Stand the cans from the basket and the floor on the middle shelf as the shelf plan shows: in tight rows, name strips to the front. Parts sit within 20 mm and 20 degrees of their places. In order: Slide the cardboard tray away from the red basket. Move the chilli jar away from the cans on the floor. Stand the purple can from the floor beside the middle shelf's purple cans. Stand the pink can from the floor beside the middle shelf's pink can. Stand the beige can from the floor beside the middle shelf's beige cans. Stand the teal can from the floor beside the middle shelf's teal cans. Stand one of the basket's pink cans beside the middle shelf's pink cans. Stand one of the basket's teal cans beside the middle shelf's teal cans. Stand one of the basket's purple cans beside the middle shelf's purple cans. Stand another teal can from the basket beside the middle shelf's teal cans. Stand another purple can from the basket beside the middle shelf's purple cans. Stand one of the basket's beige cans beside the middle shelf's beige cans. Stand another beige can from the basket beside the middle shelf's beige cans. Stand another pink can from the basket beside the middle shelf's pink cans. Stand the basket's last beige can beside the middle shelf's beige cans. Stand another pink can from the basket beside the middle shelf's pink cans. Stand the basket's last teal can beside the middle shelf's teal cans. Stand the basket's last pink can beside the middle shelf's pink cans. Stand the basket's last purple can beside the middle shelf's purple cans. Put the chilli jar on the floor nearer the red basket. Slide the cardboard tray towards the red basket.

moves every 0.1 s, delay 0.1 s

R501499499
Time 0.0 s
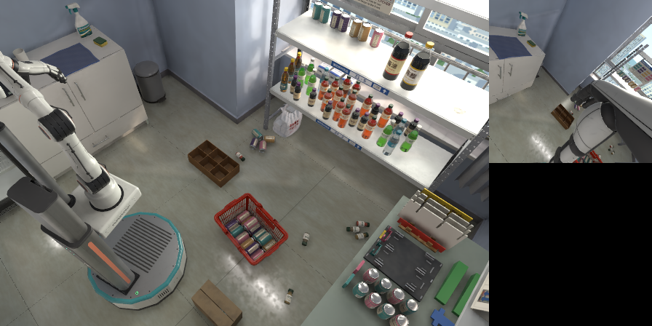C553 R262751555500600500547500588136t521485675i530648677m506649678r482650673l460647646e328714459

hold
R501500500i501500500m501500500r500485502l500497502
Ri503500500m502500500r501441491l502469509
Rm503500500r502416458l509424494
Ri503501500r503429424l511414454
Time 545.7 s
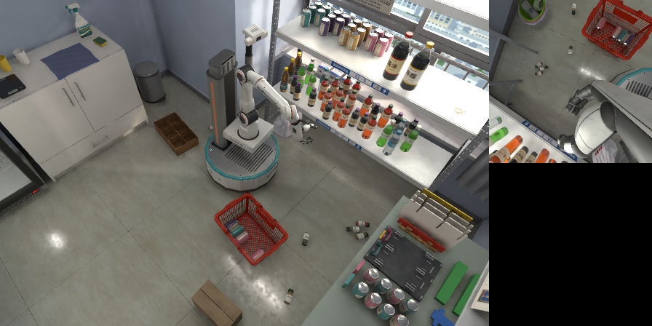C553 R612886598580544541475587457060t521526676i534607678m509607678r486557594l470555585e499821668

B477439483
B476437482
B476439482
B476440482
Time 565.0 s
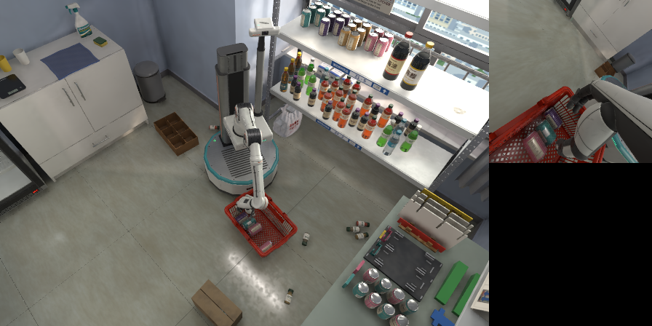C553 R509998513517599503418512556078t521517676i534617678m509616678r486557594l470556585e519855566

B502509491
B502510491
B502511490
B502511490
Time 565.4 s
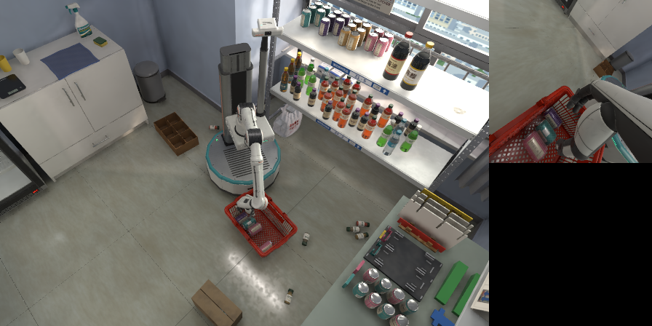C553 R510998514517599502420512558078t521517676i534617678m509616678r486557594l470556585e520855566

B502510490
B502510490
B502510490
B502510490
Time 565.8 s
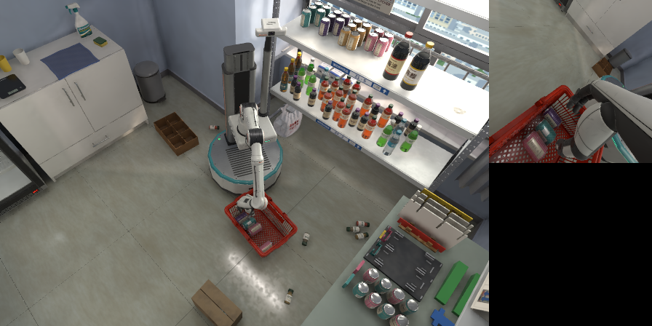C553 R510998514517599502422512561078t521517676i534617678m509616678r486557594l470556585e522855566

B502510491
B502509491
B502509491
B502508492
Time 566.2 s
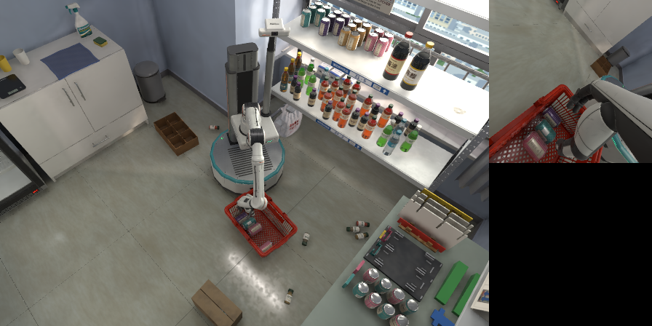C553 R509998514517599501423512563078t521517676i534617678m509616678r486557594l470556585e523855566

B501508493
B501507494
B501506495
B501505495
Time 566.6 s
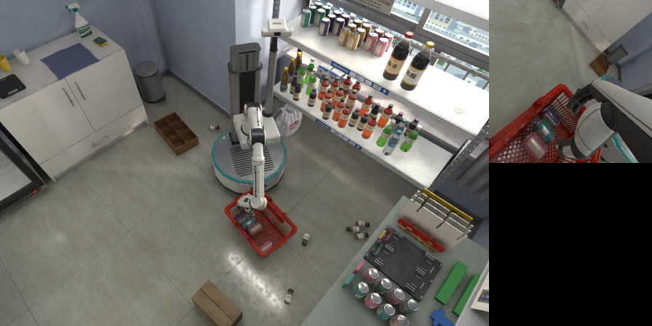C553 R510998515517599501425512565078t521517676i534617678m509616678r486557594l470556585e524855567

B501504496
B501503497
B501502498
hold
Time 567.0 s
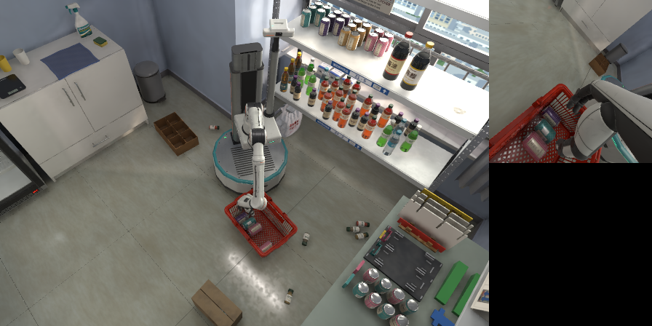C553 R510998515517599501425512566078t521517676i534617678m509616678r486557594l470556585e525855566

hold
B500501499
hold
B500501498
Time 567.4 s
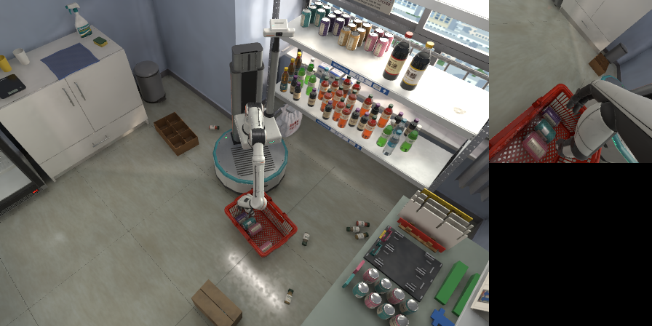C553 R510998515517599501426512566078t521517676i534617678m509616678r486557594l470556585e525855566

B500502498
B500503498
B501503497
B501503497
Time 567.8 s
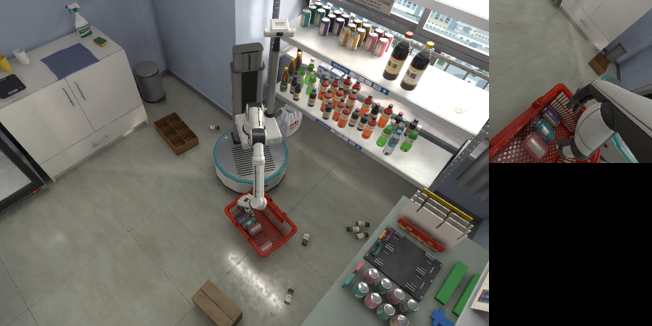C553 R510998515517599501426512566078t521517676i534617678m509616678r486557594l470556585e525855567

B501504497
B500504496
B501504495
B501504496
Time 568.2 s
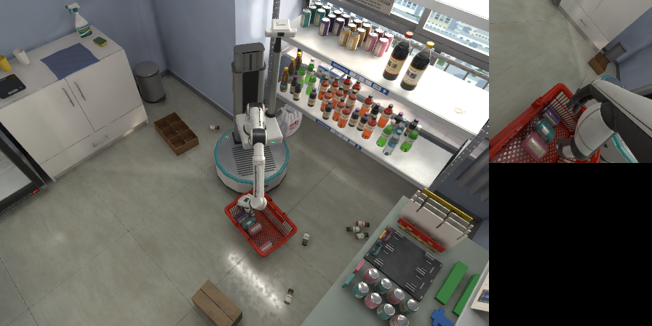C553 R510998515517599501427512567078t521517676i534617678m509616678r486557594l470556585e526855567

B501505496
B501505495
B501505495
B501505495
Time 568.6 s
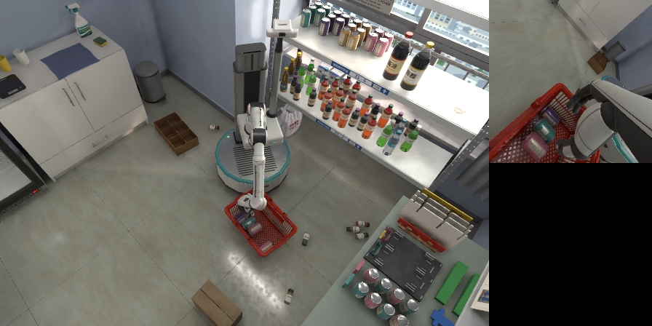C553 R510998515517599500428512568078t521517676i534617678m509616678r486557594l470556585e527855566

B501506495
B501506495
B501505495
B501504495
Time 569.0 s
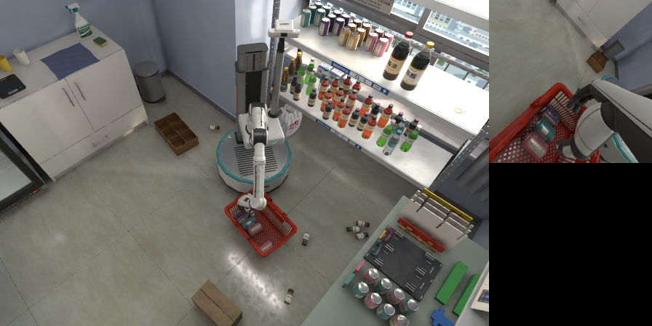C553 R510998516517599500429512569078t521517676i534617678m509616678r486557594l470556585e527855566

B501504496
B501505496
B501505496
B501504496
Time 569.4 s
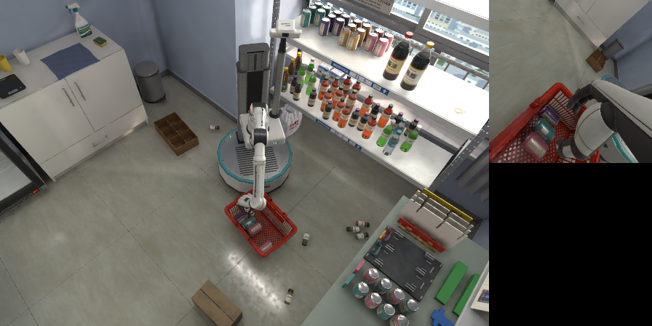C553 R510998516517599500430512570078t521517676i534617678m509616678r486557594l470556585e528855566

B500503496
B500503497
B501503498
B501502498
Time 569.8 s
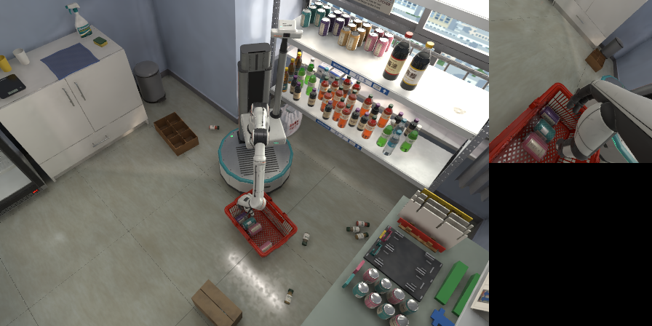C553 R510998516517599500430512571078t521517676i534617678m509616678r486557594l470556585e529855566

hold
B500501499
hold
hold
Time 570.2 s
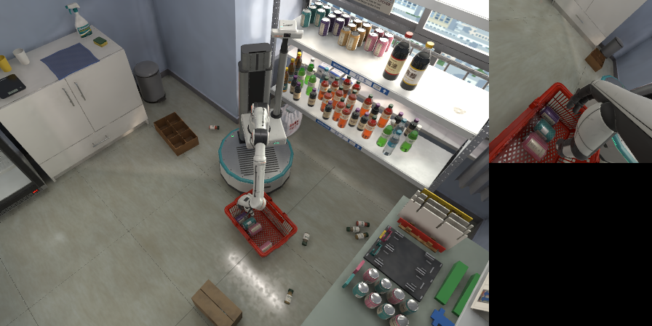C553 R510998516517599500431512571078t521517676i534617678m509616678r486557594l470556585e529855566

B500501499
B501503497
B502504496
B503505495
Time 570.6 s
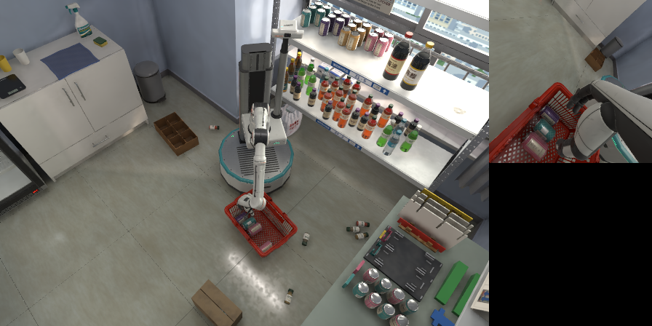C553 R510998516517599499431512572078t521517676i534617678m509616678r486557594l470556585e529855566

B503506494
B500500500
hold
hold
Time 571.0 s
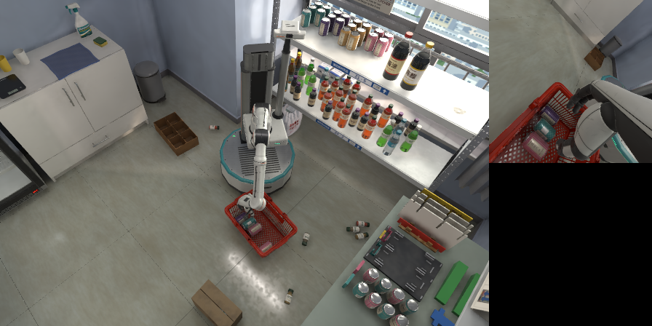C553 R510998516517599499432512572078t521517676i534617678m509616678r486557594l470556585e529855566

hold
hold
hold
hold
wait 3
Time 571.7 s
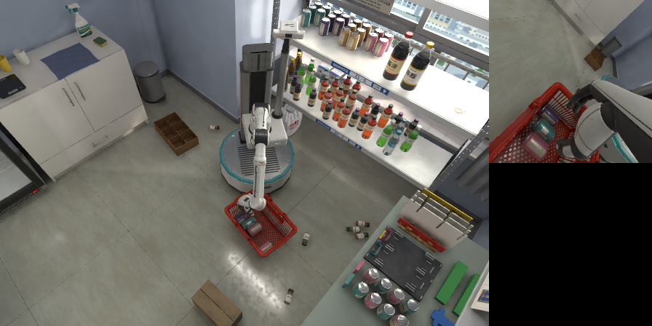C553 R510998516517599499432512572078t521517676i534617678m509616678r486557594l470556585e529855566

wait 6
B499499501
B498497503
B498495505
B498496504
Rt500501500i500499500m500499500 B500500500
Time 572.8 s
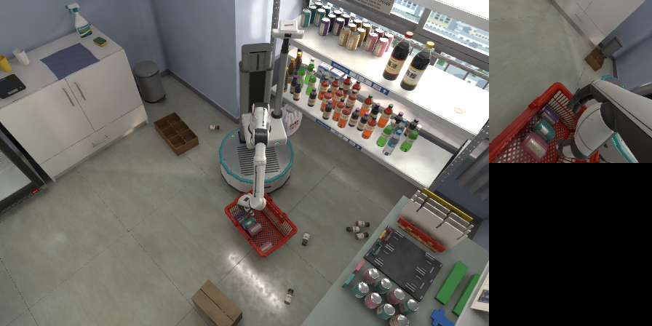C553 R510998516517599500431512571078t521517676i534617678m509616678r486557594l470556585e529855566

R499499500500498501500t500507500i500493500m500493500
R497500499499496502500t500512500i500488500m500488500
R494499499499494503500t500512500i500488500m500488500
R493498498499491504500t500510500i500489500m500494500
